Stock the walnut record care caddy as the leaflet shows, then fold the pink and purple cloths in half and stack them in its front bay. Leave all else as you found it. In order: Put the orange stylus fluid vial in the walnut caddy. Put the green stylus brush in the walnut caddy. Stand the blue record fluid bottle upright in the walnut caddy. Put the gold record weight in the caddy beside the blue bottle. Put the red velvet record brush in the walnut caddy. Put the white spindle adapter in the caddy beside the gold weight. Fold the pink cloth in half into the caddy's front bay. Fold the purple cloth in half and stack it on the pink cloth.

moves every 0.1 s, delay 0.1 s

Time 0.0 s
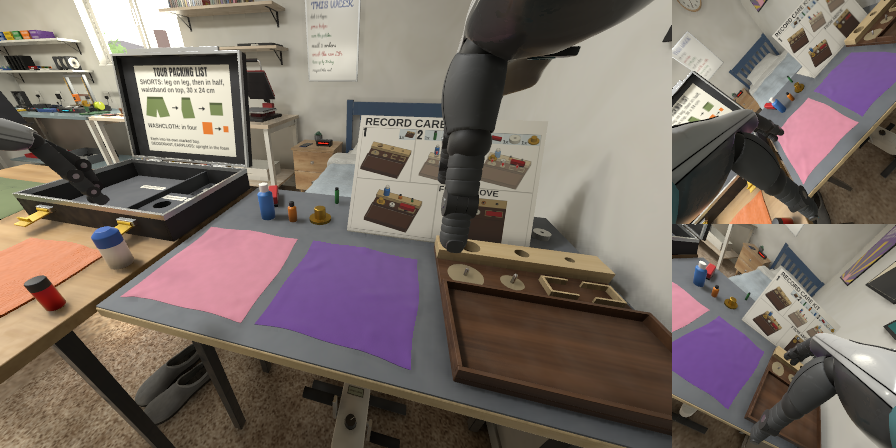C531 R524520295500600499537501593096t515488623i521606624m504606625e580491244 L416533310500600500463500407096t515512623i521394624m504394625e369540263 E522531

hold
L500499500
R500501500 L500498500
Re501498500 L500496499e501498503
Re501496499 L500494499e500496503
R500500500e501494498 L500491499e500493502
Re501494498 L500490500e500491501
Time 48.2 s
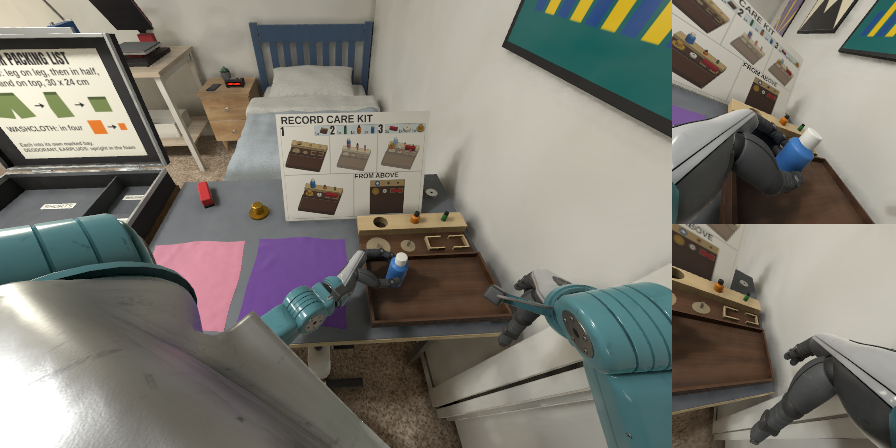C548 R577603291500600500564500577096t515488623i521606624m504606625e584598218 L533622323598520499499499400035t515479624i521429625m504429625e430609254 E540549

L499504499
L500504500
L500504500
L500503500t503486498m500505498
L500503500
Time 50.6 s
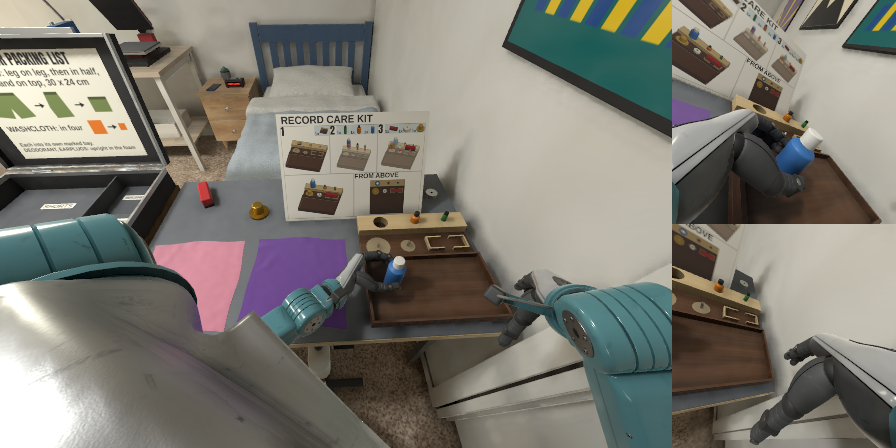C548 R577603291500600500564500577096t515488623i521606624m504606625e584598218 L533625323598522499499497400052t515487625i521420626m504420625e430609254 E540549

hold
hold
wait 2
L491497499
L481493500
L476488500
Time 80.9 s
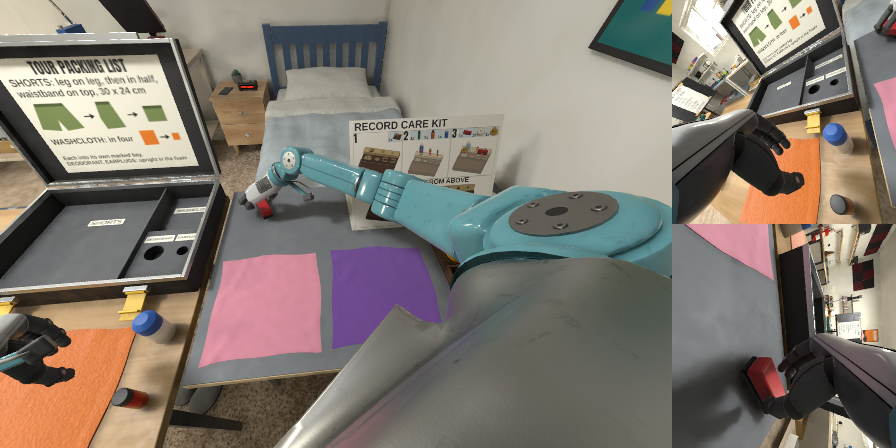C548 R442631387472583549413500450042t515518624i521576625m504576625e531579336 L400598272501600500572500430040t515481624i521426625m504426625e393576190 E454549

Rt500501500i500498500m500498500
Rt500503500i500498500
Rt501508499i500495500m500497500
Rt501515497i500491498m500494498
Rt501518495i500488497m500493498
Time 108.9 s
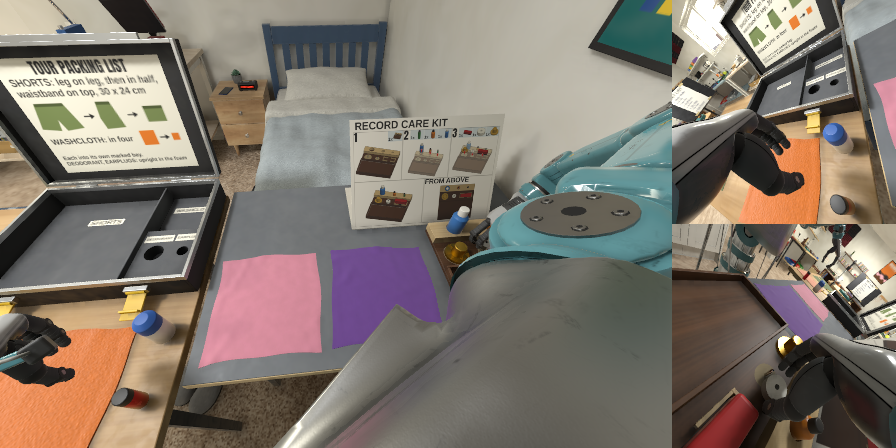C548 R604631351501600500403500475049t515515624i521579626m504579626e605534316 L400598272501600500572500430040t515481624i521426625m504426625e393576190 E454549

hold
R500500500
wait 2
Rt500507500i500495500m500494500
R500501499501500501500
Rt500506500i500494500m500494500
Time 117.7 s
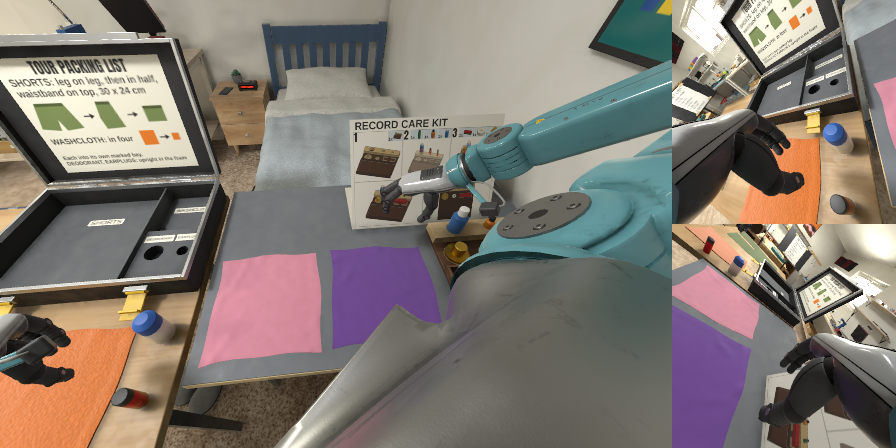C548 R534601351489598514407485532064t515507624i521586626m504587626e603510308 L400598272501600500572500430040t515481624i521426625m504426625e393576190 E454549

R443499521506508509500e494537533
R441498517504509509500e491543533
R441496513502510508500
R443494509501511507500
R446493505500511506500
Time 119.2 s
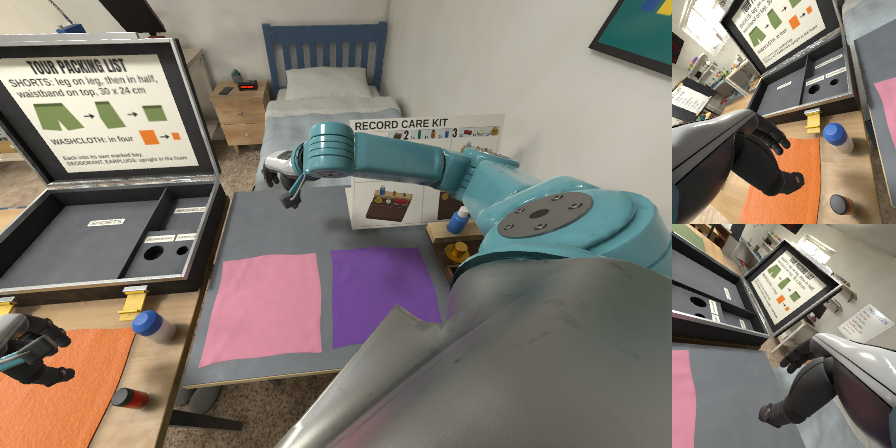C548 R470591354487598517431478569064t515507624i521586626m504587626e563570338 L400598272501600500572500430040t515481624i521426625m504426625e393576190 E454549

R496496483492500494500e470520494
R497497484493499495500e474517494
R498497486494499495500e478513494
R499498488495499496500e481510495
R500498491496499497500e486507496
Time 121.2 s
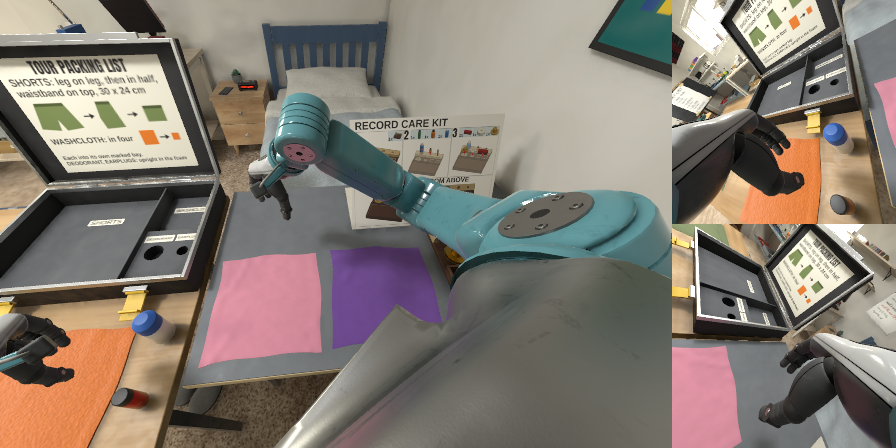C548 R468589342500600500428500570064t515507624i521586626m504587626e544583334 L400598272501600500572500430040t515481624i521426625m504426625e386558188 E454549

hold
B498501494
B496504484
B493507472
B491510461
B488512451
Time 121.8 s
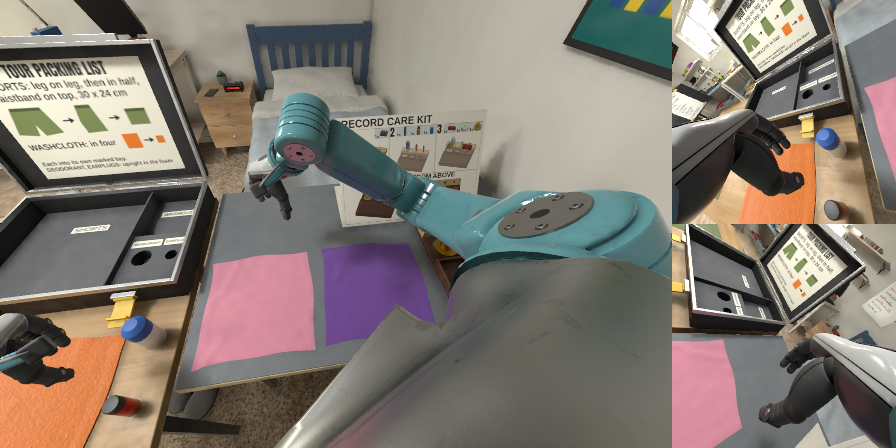C548 R468589342500600500428500570064t515507624i521586626m504587626e542583336 L400598272501600500572500430040t515481624i521426625m504426625e387558187 E454549

B486514443
B485516436
B484518430
B482519426
B482519424
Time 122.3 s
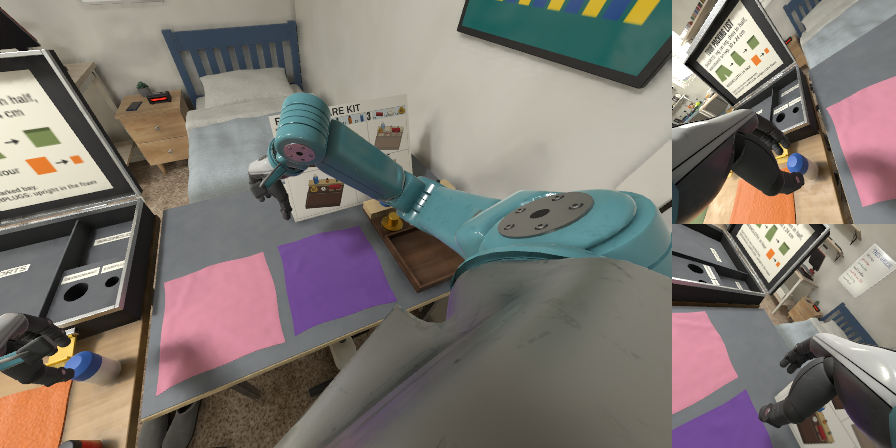C548 R468589342500600500428500570064t515507624i521586626m504587626e544583334 L400598272501600500572499430040t515481624i521426625m504426625e386558188 E454549

B482519424
B483519426
B483518429
B484517434
B486515440
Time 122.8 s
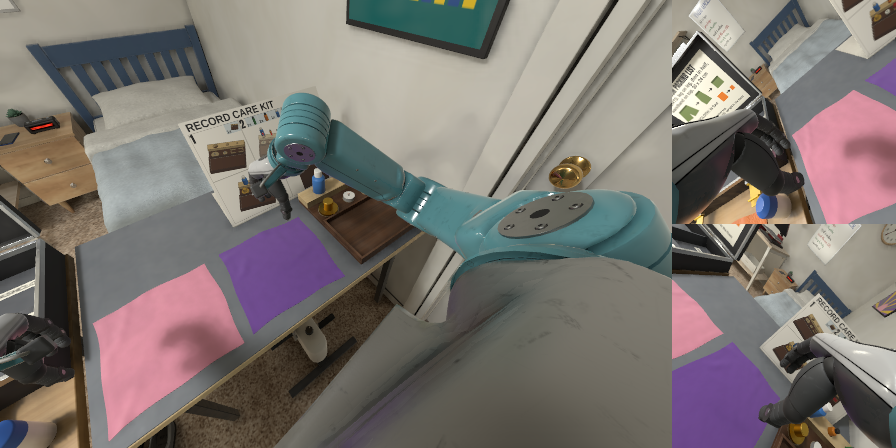C548 R468589342500600500428500570064t515507624i521586626m504587626e541583336 L400598272501600500572499430040t515481624i521426625m504426625e387558186 E454549

B488513448
B490510458
B492507469
B495505479
B498502490
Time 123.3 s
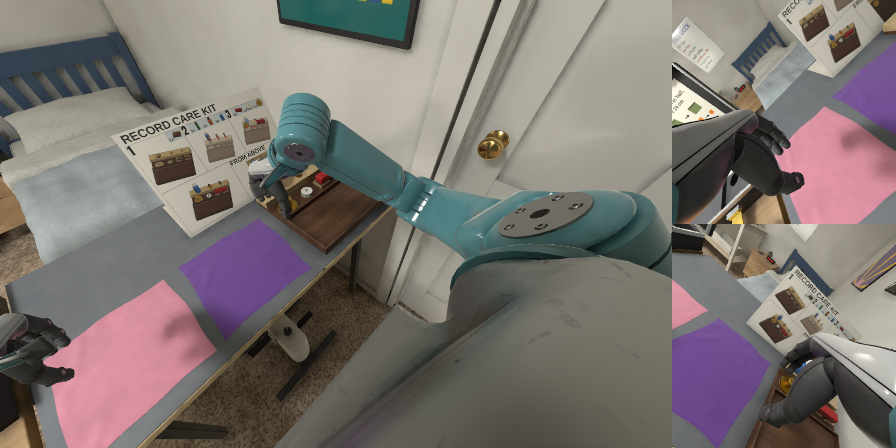C548 R468589342500600500428500570064t515507624i521586626m504587626e544583334 L400598272501600500572500430040t515481624i521426625m504426625e386558188 E454549

hold
hold
hold
hold
E505500
E525500
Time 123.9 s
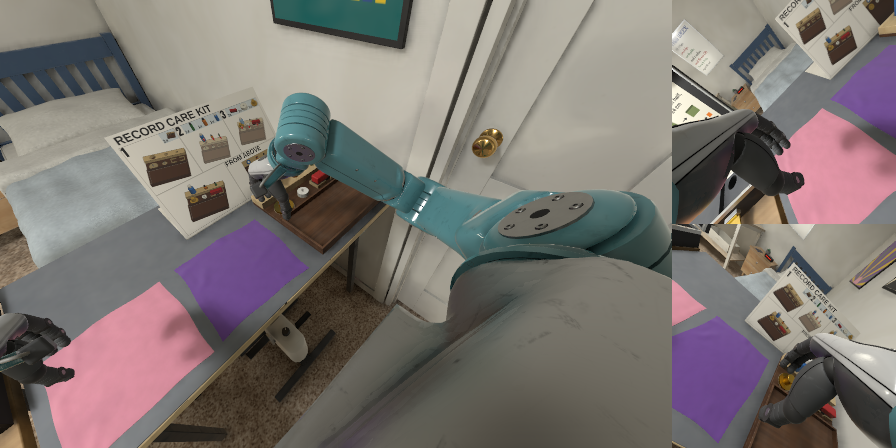C548 R468589342500600500428500570064t515507624i521586626m504587626e544583334 L400598272501600500572500430040t515481624i521426625m504426625e386558188 E454549

E557500
E590500
E615500
E623500
E615500
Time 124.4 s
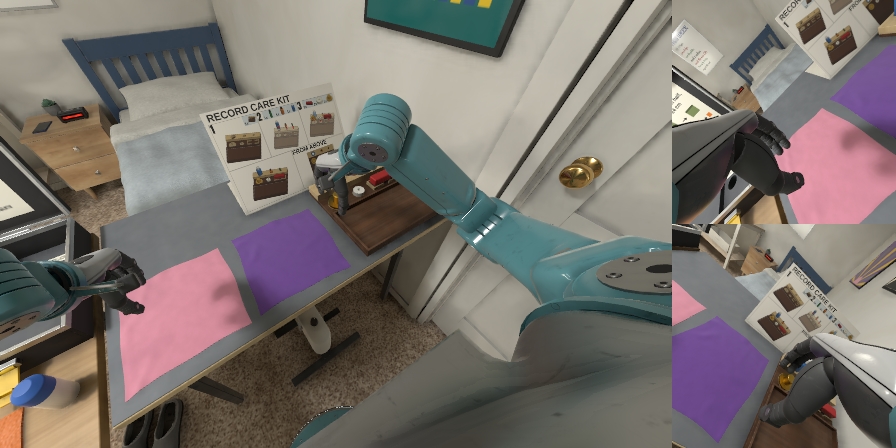C548 R506589346500600500455500589064t515507624i521586626m504587626e576583314 L419598302501600500545500411040t515481624i521426625m504426625e378558228 E473549

E591500
E556500
hold
hold
hold
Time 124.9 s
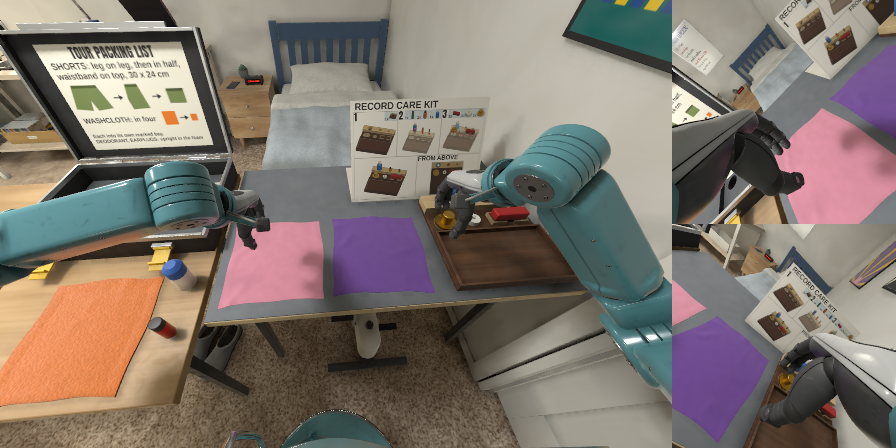C548 R557589332500600500499500600064t515507624i521586626m504587626e605583273 L459598331501600500501500400040t515481624i521426625m504426625e390558282 E499549

hold
hold
hold
R490504502 L497503502t500503500i500497500m500497500
R478509504 L492506504t500509500i500491500m500491500
R463514507500499500500 L487510506500499500500t500511500i500488500m500489500
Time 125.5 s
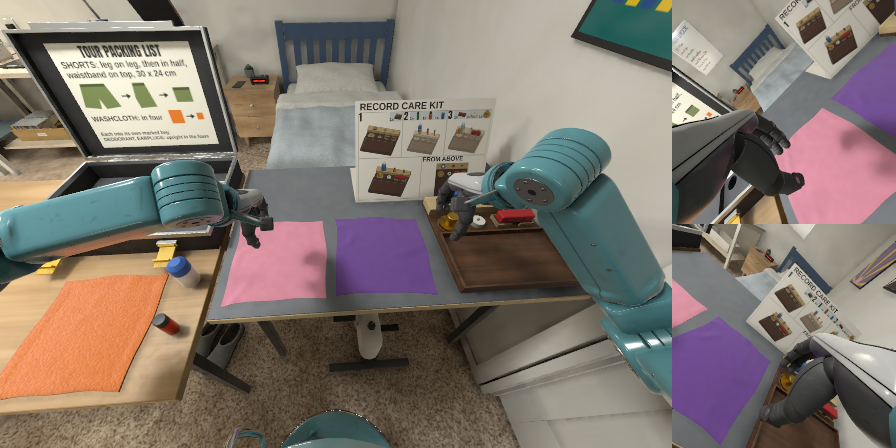C548 R555590332500600500500500600064t515507624i521586626m504587626e604583272 L459599332501600500500500400043t515482624i521424625m504424625e390558283 E500549

R452517509 L484512507t500509500
R445520510501498500500 L481515509501498500500m500496500
R442522511 L478518510501498500500
R441523511501498500500 L476521511501498500500
R441522511 L475523512501498500500
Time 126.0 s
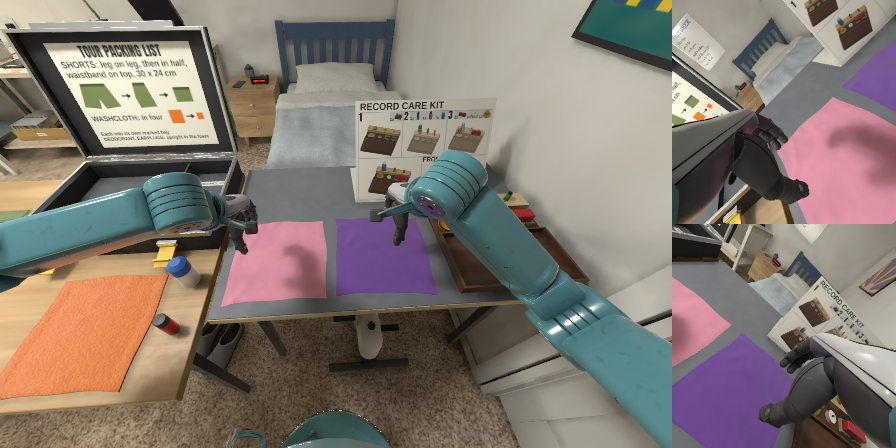C548 R525601337501600500497500600064t515507624i521586626m504587626e581589282 L448608337500600501503501400064t515493624i521414625m504414625e384560276 E500549

R441522511501498501500e459499513 L477526511501498501500
R441523511e463493514 L480529510501498501500
R443525511501499501500e461493511 L485529507
R446529511501498500500 L489528505
R456536508 L493524503
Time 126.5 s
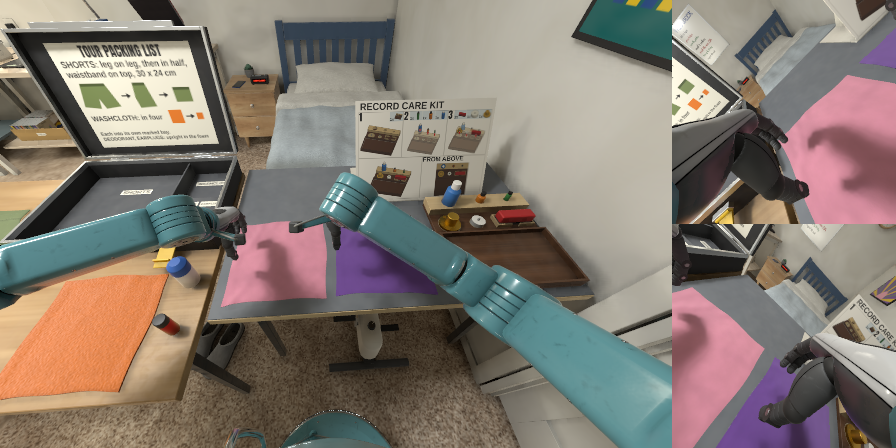C548 R495614343501600501495499600064t515507624i521586626m504587626e559587287 L439622342500600501506501400064t515493624i521414625m504414625e382564271 E500549

R469540506 L497520501
R484536503 L499515500
R494527501 L500511500
R500515500
R501505500
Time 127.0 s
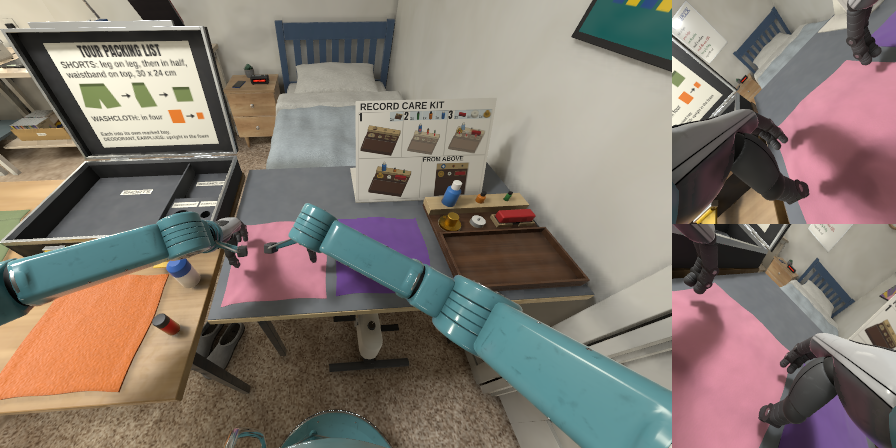C548 R486630345501600501494499600064t515507624i521586626m504587626e551590284 L438630342500600502506502400064t515493624i521414625m504414625e383567271 E500549

L500500500
hold
hold
R500503500 L500503500
R500509499500500501500 L501509500
R499513499 L501513500500500499500
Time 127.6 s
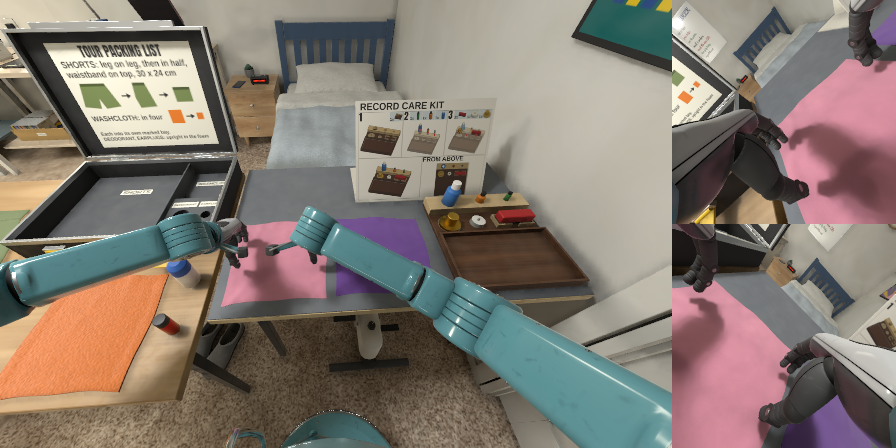C548 R486631345500600501494499600064t515507624i521586626m504587626e551591284 L438631342500600502506502400064t515493624i521414625m504414625e384568271 E500549

R500513500 L500513500
R500510500 L499510500
R500507500 L500507499
R500505500 L501505500
R500504500 L500504500
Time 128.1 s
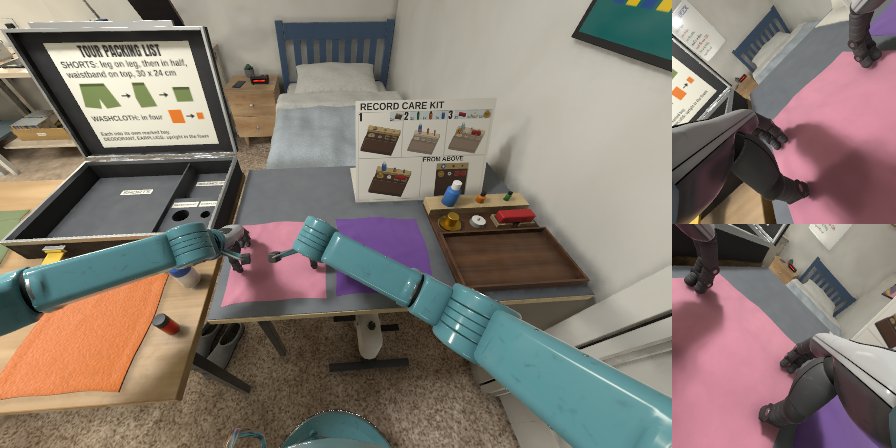C548 R486636345499600501494499600064t515507624i521586626m504587626e551592282 L438636342500600502506502400064t515493624i521414625m504414625e385570270 E500549

R500504500 L500505500
L500504499
hold
Lm500499501
Rm501499499 Lt501499501
hold
Lt502499500
Rt500503500i500498500m500498500 Lt501498500i500503500m501502500
Ri500499500m500499500 L500504500m500501500
Rt501508500i500497500m500498500 Lt501493500i500506500m500503499
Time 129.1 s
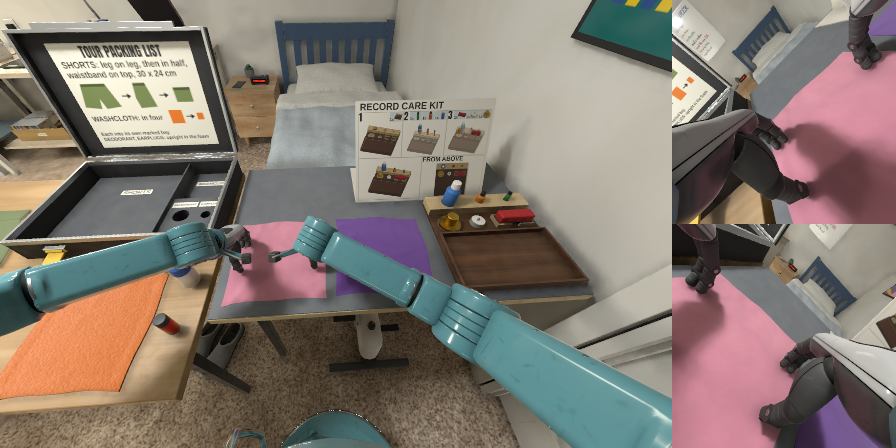C548 R486636345499600501494499600063t515507624i521586626m504585625e551592283 L438636342500600502506502400064t514493624i521414625m504414625e385570271 E500549

Rt501505500i500497499m500496500 L500503500t501490500i500507500m500504499
Rt501501500i500500499m500500501 Lm500504500
Rt501506500i500498500m500499500 Lt502489500i500504500m500504500
Rt501511500i500495500m500497500 L499503501i500503500m500504500
Rt501512500 Lt502489499i500503500m500504500
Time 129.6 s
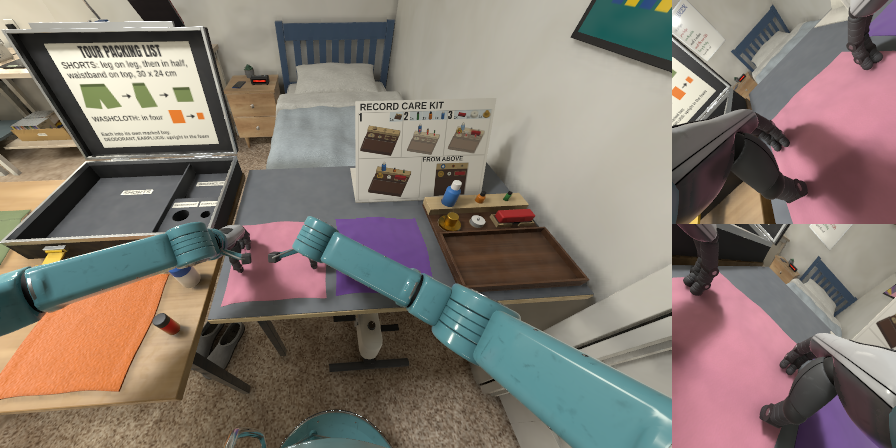C548 R486636345499600501494499600060t514508624i521584625m504583625e551592283 L438636342500600501506501400055t514490624i521422625m504418625e385570271 E500549

Rt501512500i500496500 Li500503500m500503500
Rt501512499i500497500m500497500 Lt501489499i500503500m500503500
Rt501512499i500497500 Lt501490500i500504500m500504500
Rt501512499i500497500m500497500 Lt501490500m500505500
R501503502t501511499i500497500m500497500 Lt501490499i500503500
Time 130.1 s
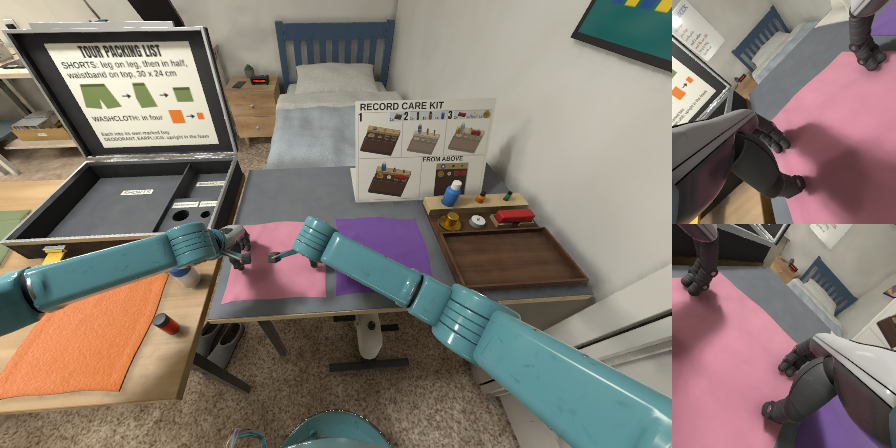C548 R485636344499600501494499600049t514513624i521577625m504579625e551592283 L438636342501600501506501400045t515484624i521427625m504422625e384570271 E500549

Rt501511499i500497500m500497500 Lt501489499i500503500m500504500
Rt501510499i500497500m500497500 Li500503500m500503500
Rt501510499i500497499m500496499 Lt501490499i500504500m500503500
Rt501509499i500497499 Lt501489498i500504499m500503499
R501504502t501508499i500497500m500497500 Lm500503499
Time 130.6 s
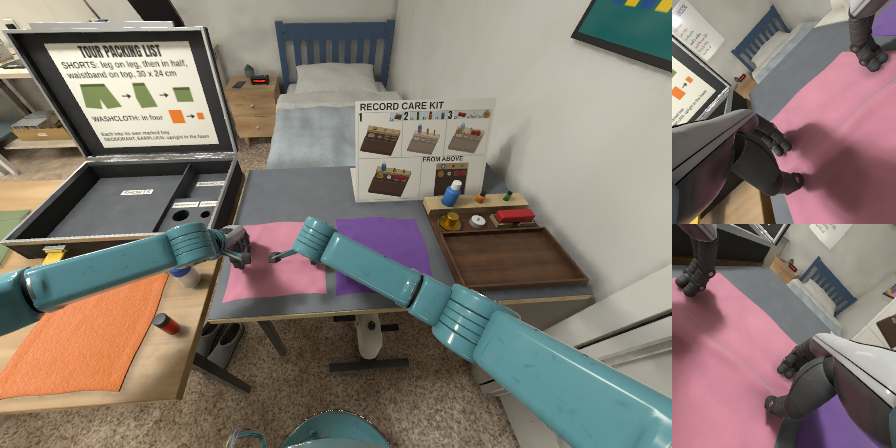C548 R485636345499600501494499600037t515521624i521572625m504574625e551592283 L438636342501600501506501400035t515480624i521432625m504428625e384570271 E500549

Rm500498500 Lt501491499i500503500m500503500
Rt501508499m500498500 Li500502500
R501503502t501509499i500498500m500498500 Lt501494499m500502500
Rm500498500 L499504502t501493499i500503499m500503500
Rt501509499i500498500m500498500
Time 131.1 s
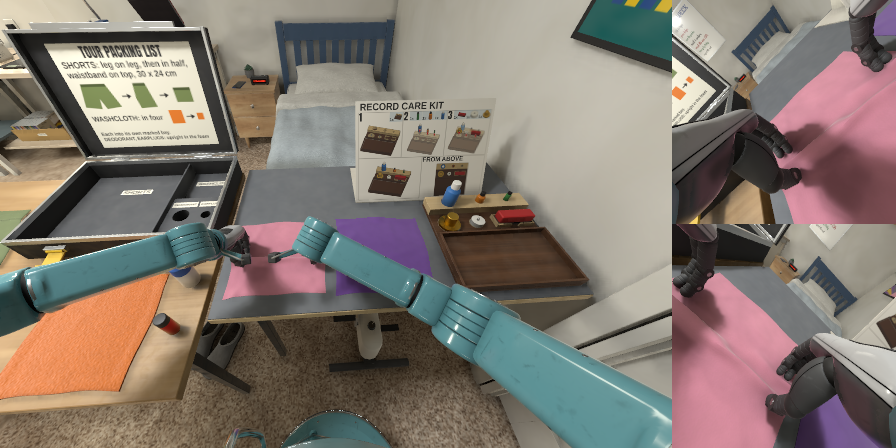C548 R485636345499600501494499600031t515524624i521568625m505570625e551592283 L438636342501600501506501400025t515474624i521436624m504432624e384570271 E500549

Rt501508499i500498500m500497500 L499503501t501493499
Ri500497500 Lt501492499m500502500
R501504501t501508499m500498500 Li500501500m500503500
Ri500497500m500498500
Rt501508499m500498500 L500504500t500496499i500502500
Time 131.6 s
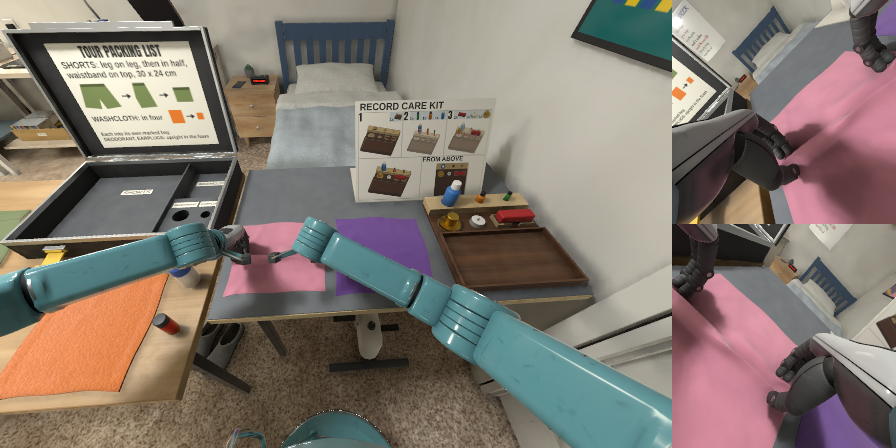C548 R485636344499600501494499600024t515527624i521566625m505567625e551592282 L438636342500600502506502400016t516468623i521439624m504435625e384570271 E500549

Ri500497499m500497500 Lt500497499i500502500m500503499
R501503502t501508499i500497499 Li500502500m500503500
Ri500497499 L499504499t500498500
Rt500506499i500497500m500498500 Li500501500
R501503500 Li500501500m500503500
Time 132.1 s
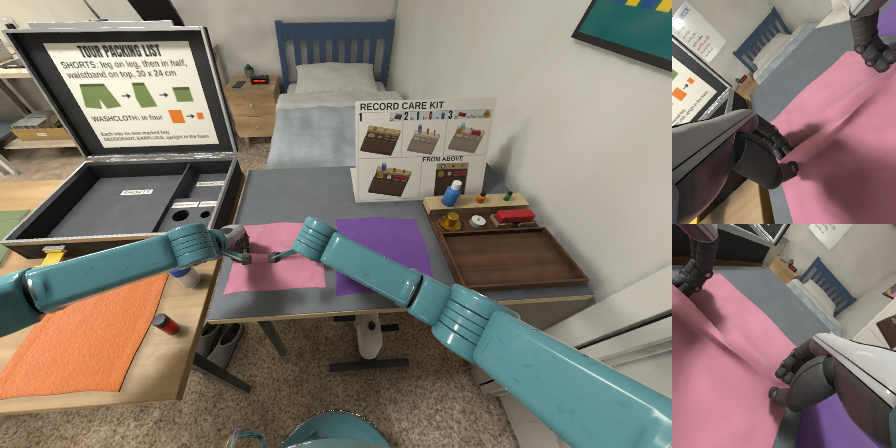C548 R485637345499600501494499600014t516534623i521563624m505564625e551592282 L438636342500600503505503400011t516464622i521441624m504436624e385570270 E500549

Rt500504499i500497500m500498500 Lt500498500i500502500
Rt500505499m500497500
R501503500i500497499 L500505498m500504500
Ri500497499 Lt500498500i500501500
Rt500503499i500497499m500498499 Li500501500
Li500502500m500504500
Rt500503499i500497499 Lt500498499m500505499
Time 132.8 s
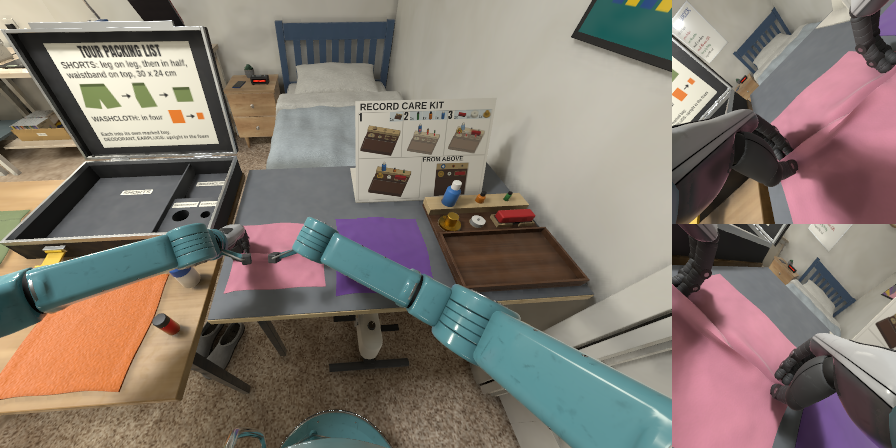C548 R486637345499600502494498600007t516538622i521560624m505561624e551592282 L438636343500600503506503400007t516462623i521444624m504437625e385570270 E500549

Rt501508498i500494499m500497500 L499505498497500500500t500493497i500505498m500507498
R501503500499501499500t501508497i500494498m500497499e501497503 Lt500492497i499505498
R501502500t501508497i500494498m500497499e501495505
Rt501507498m500497499e502495505 L500503498
L499503498498500501500t500493498i500505498m500502500
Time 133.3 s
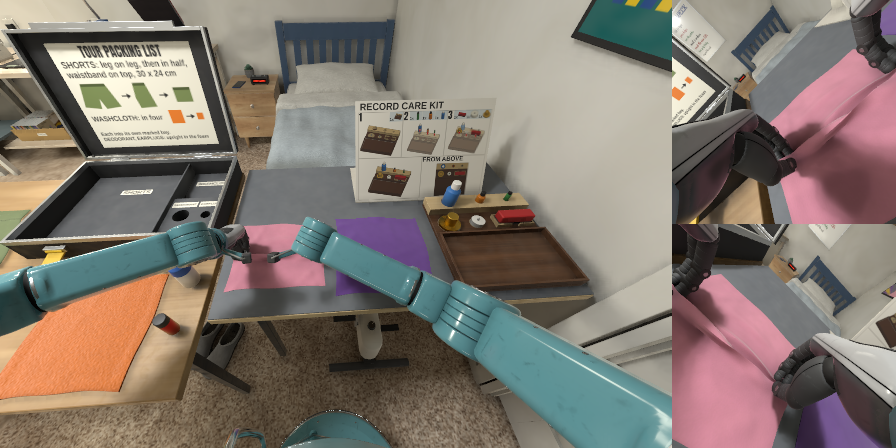C548 R486637345500600501495499600001t516541622i521556623m505558624e551590284 L438636343501600501505501400000t516459622i520445624m504443623e385570271 E500549

R501500500 L499502498i500506498
Rt501507497i499496499
R500500501m500497499 L499501499m501503499
R500499500 Li500507498
R500499500 L499500499t500493498
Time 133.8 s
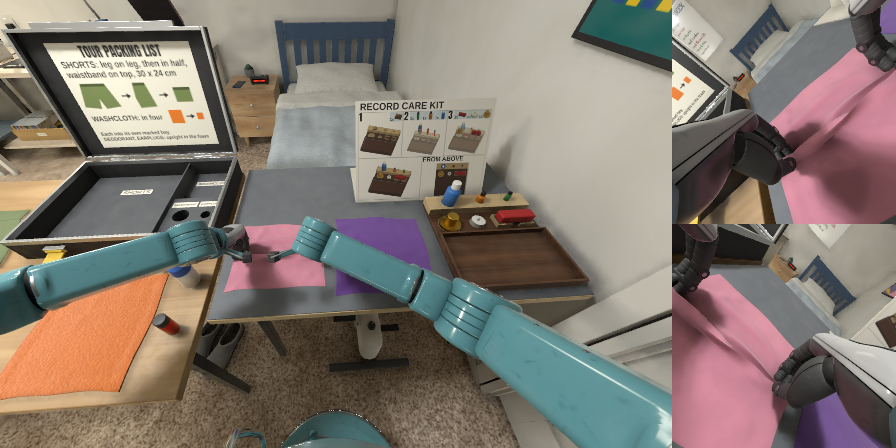C548 R486636345500600501495499600000t516542622i521556623m505557624e551590284 L438636342500600500505500400000t516459622i521445624m504444624e385570271 E500549

R500498500 L500499499
R500496500i500495499 L500497499t500492497i499507498
R500493500t501507498 L500494500m500502500
R500490500 L501490500i499508497
R499486500t501508498 L501486500t501491497i500508497
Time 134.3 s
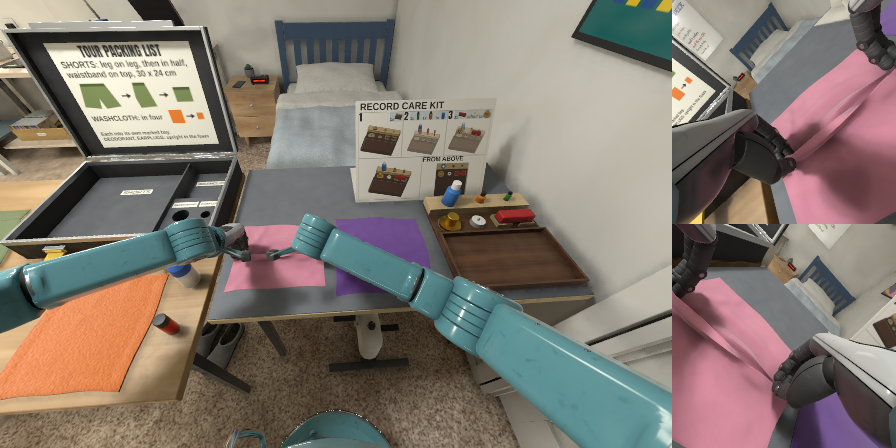C548 R486634344500600501495499600000t516542622i521556624m505556623e552590284 L438634342500600500505500400000t516459622i520445624m505446623e385569271 E500549

R499483500i500494498m500498500 L501483500
R499481500t501509497m500497500 L501482500m500502500
R499482499 L501482499
R499484499 L501484499i499509497
R499486500i499493498m500497499e500493506 L501487500
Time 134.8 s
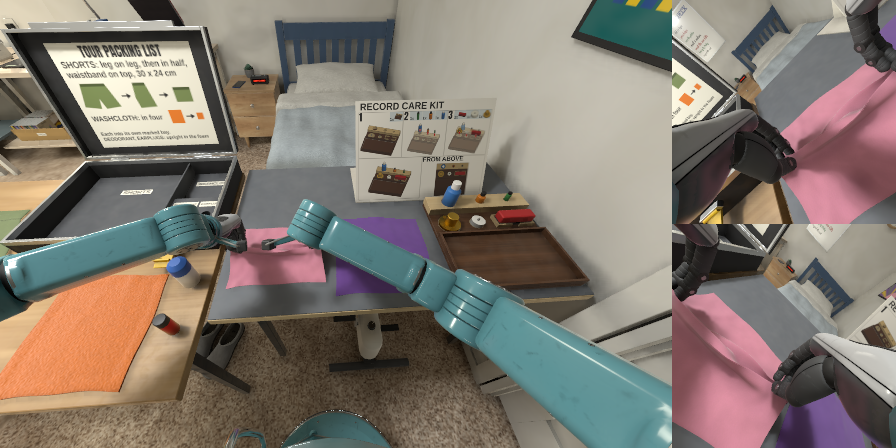C548 R485624344500600501495499600000t516542622i521556624m505556624e551587286 L439624341500600500505500400000t516459622i521445625m505447624e383565271 E500549

R499491500 L500492500t500490497
R500497500t500510497m500497499 Lm500502499
Ri500493497 L500499500
Rt501511496m500497499 Lt501489496i500510496
Ri500492497m500496498
R500497500 L500498500
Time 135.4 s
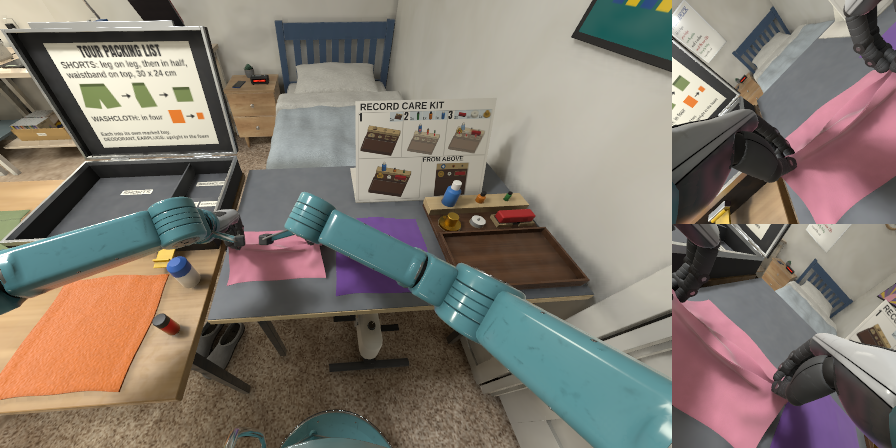C548 R485622344500600501495499600000t516542623i521556624m504555625e552586288 L439622341500600500505500400000t517458623i522445625m505447624e383565271 E500549

R500489500 L500489500
R500479500e503487510 L500478500m500502499
R500468500m500497499e503480515 L500467500
R500461500e500480514 L500461500
R500459500e497481512 L500459500
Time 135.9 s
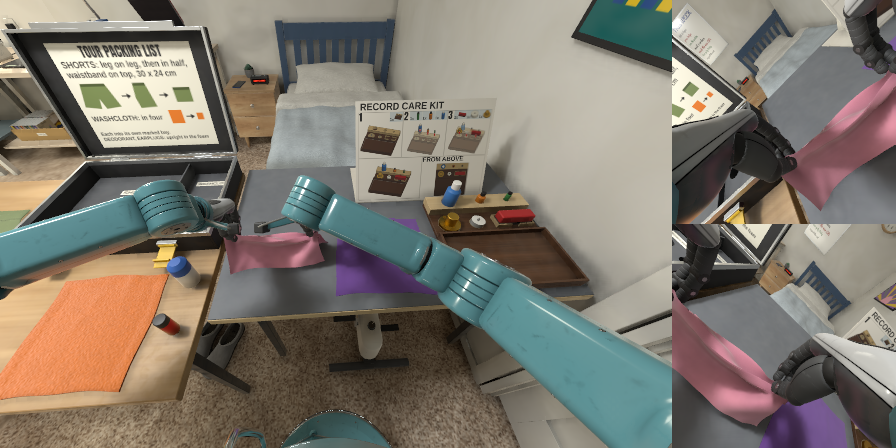C548 R485611344500600501495499600000t517542623i521556625m504554624e552581291 L439612341500600500505500400000t517458623i522445625m505448624e382561272 E500549

R500462500e499478513 L500462500
R500471500e501478512 L500470500
R500481500e501485508 L500480500
R500491500 L500490500
R500497500
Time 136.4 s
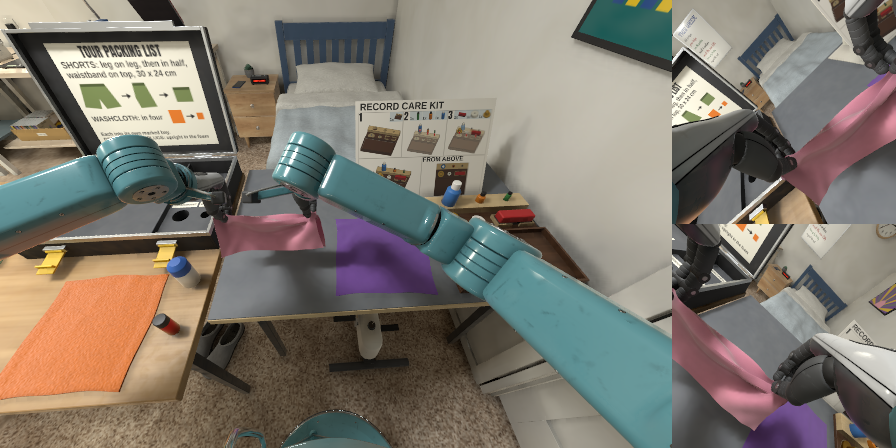C548 R485596344500600501495499600000t517542623i521556625m504554624e552571297 L439596341500600500505500400000t517458623i522445625m505448624e381555273 E500549

hold
hold
hold
hold
hold
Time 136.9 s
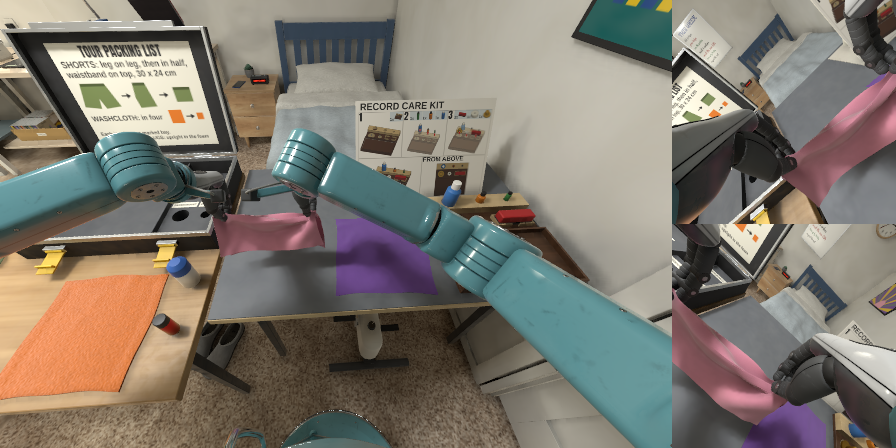C548 R485596344500600501495499600000t517542623i521556625m504554624e552571297 L439596341500600500505500400000t517458623i522445625m505448624e381554274 E500549

hold
hold
hold
hold
hold
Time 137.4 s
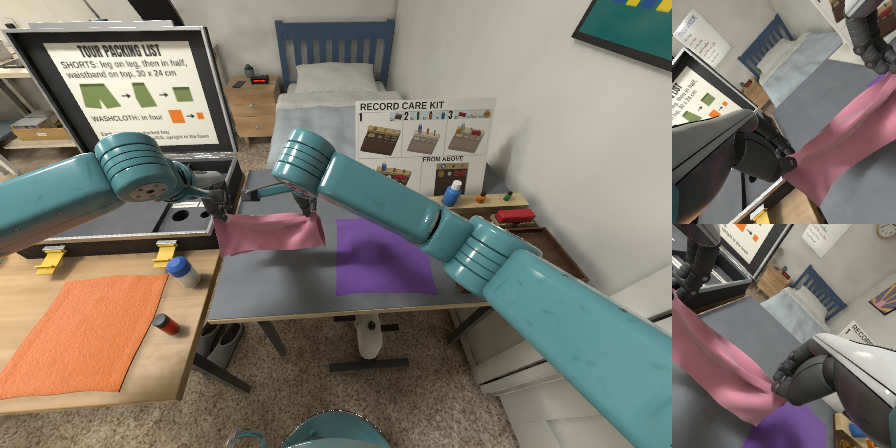C548 R485596344500600501495499600000t517542623i521556625m504554624e552571297 L439596341500600500505500400000t517458623i522445625m505448624e381554274 E500549

hold
hold
hold
B501498495
B504493482
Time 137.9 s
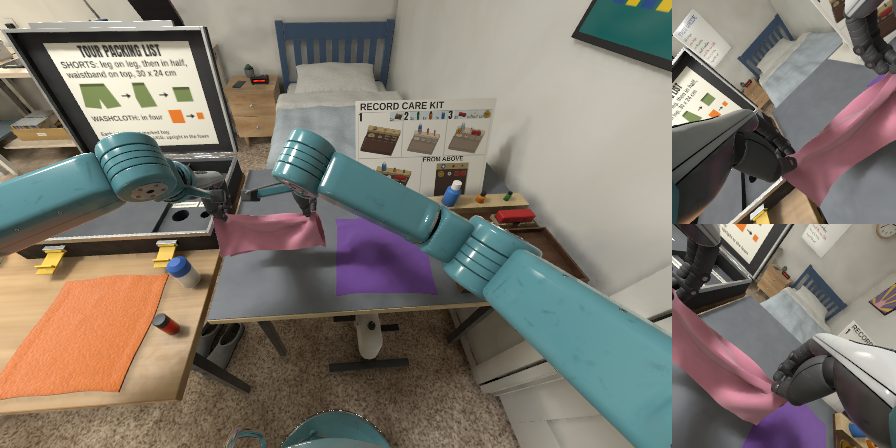C548 R485596344500600501495499600000t517542623i521556625m504554624e552571297 L439596341500600500505500400000t517458623i522445625m505448624e381554274 E500549

B507487466
B510482452
B512478442
B513475435
B513474432
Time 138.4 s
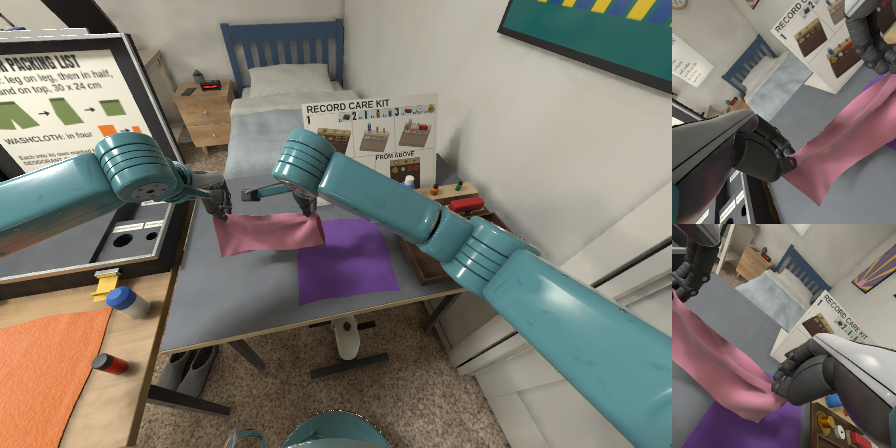C548 R485596344500600501495499600000t516542623i521556624m504554624e553571297 L439596341500600499505499400000t517458623i522445625m505448624e381554274 E500549

B513474434
B512477440
L499500500 B510481449
B507485461
B504491476
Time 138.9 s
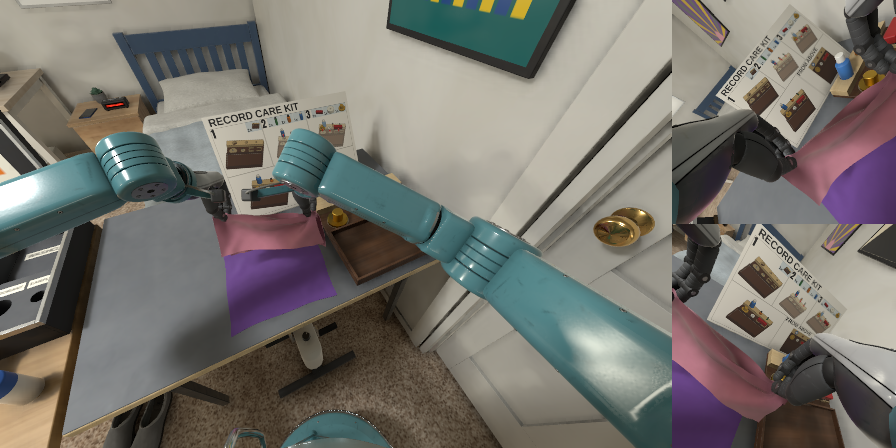C548 R485596344500600501495499600000t516542623i521556624m504554624e550571297 L439596341499600499505499400000t517458623i522445625m505448624e379554271 E500549

B502497491
hold
hold
hold
hold
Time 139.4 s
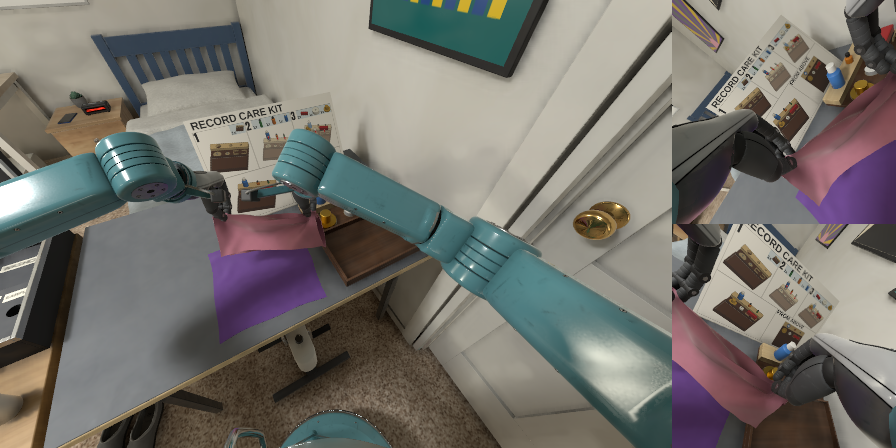C548 R485596344500600501495499600000t516542623i521556624m504554624e552571297 L439596341500600500505500400000t517458623i522445625m505448624e381554274 E500549

hold
hold
hold
hold
hold
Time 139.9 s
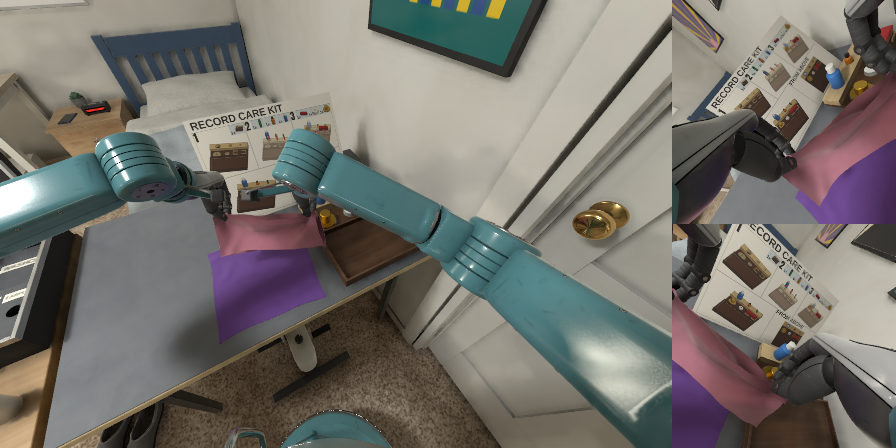C548 R485596344500600501495499600000t516542623i521556624m504554624e552571297 L439596341500600500505500400000t517458623i522445625m505448624e381554274 E500549

hold
hold
hold
hold
hold
R508500507500498500500 L509500505500498500500
